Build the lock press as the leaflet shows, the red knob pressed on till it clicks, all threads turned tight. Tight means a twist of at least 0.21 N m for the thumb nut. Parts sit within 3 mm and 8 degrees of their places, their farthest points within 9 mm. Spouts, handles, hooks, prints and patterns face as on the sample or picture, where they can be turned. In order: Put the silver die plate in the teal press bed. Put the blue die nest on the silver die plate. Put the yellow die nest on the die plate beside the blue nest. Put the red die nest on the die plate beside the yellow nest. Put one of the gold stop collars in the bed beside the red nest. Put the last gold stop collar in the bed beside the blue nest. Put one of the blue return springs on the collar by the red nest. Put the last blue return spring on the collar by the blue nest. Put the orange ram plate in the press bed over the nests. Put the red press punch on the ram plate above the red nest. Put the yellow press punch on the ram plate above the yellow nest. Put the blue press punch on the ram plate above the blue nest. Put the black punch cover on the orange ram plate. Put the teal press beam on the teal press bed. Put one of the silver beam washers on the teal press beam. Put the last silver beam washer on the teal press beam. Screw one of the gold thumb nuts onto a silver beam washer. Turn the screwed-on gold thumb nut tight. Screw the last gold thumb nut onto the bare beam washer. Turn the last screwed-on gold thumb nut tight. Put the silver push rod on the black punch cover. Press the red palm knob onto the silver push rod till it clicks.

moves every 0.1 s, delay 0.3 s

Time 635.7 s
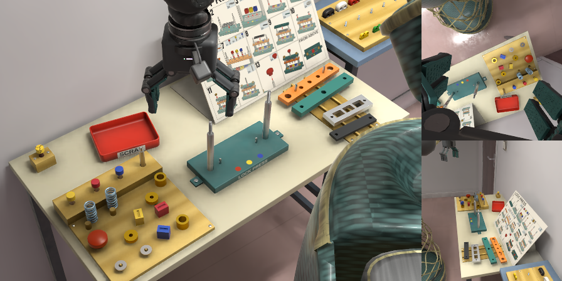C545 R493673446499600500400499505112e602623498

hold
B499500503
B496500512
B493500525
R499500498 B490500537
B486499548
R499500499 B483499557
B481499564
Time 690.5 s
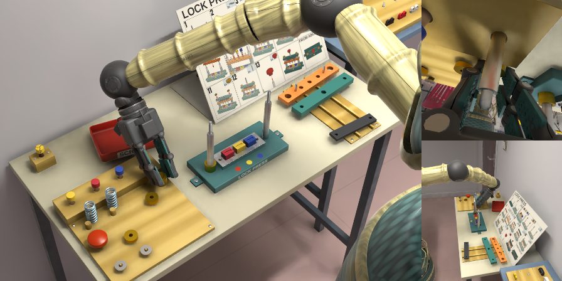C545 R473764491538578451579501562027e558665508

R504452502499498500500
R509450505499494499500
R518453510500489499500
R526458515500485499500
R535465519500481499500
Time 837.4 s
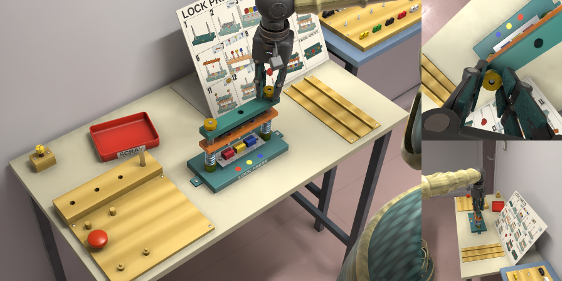C545 R534731527500600501410500544025e652653518

R499502500501552500500
R499502500501552500500
R499502500501553500500
R499502500501553500500
R499502499501552500500
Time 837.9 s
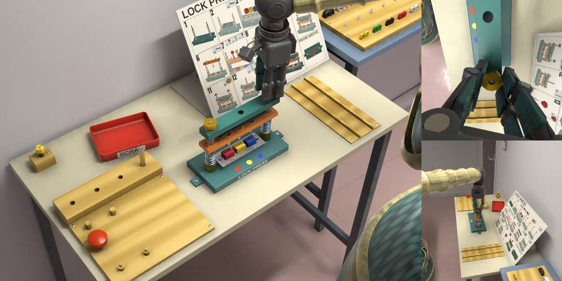C545 R534731527501600500488500599025e651648517

R499502499501552500500e498493498
R499502499501552500500
R499502499500552500500
R499502499500553500500
R499502499501553500500
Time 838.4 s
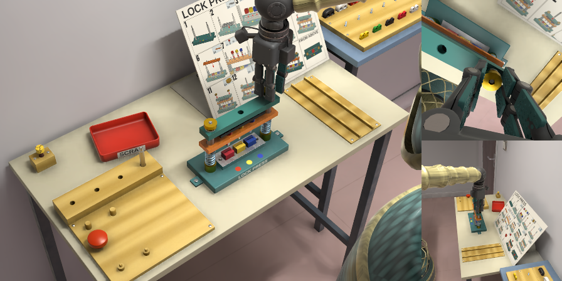C545 R534731527500600500576500565025e650643515

R499502499501553500500
R499502499500552500500e495489496
R499502500500552500500
R499502499500551500500
R499501499500544500500
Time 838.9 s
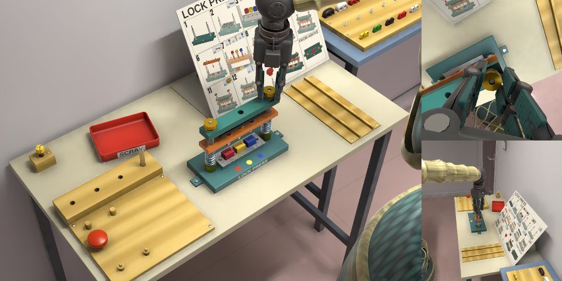C545 R534731527500600500596500473025e648637512

R499501499500536500500e495491496
R499501500500521500500
R499501500500508500500
hold
hold
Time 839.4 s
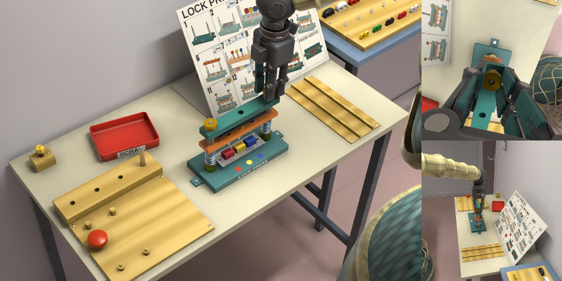C545 R534731527499600500548500412025e645631510

R499501500500500500512
hold
hold
hold
R500500499500493500500
